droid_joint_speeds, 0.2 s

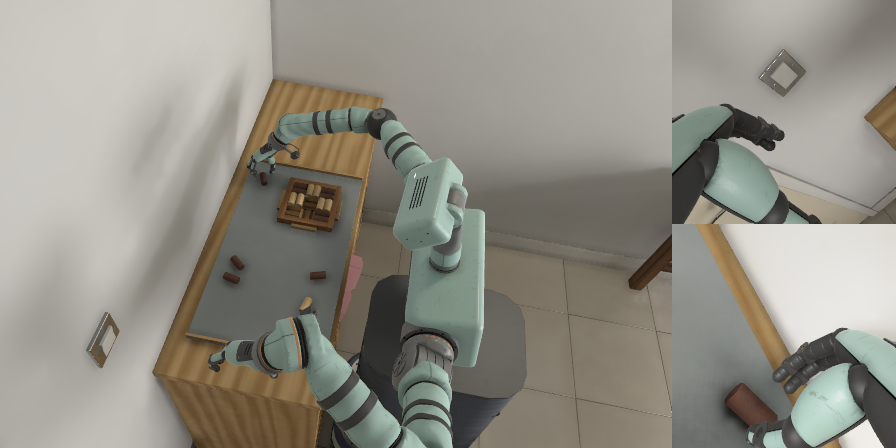R joints 69 77 -76 65 131 -45 -21, 608 -459 52, -1 0 -100, 92 39 -1, 39, tips 13 13 105, 18 65 106, 4 65 105. L joints 29 125 18 103 147 -98 59, 405 353 455, 0 0 -100, -100 0 0, 81, tips 13 10 103, 18 -89 104, 3 -90 105. Torso joints 205. Base. Camera 242 696 1367, 6 -60 -80, -98 -18 7

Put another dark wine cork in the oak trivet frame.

[-0.02, -0.01, 0.02, -0.01, 0.02, 0.01, -0.03, 0.51, 0.000, 0.000, 0.000, 0.000, 0.000, 0.000, 0.000, 0.000, 0.000, -0.03, 0.01, 0.01, -0.01, 0.00, 0.02, -0.01, 0.00, 0.000, 0.000, 0.000, 0.000, 0.000, 0.000, 0.000, 0.000, 0.000, 0.000, 0.000, 0.000, 0.00]
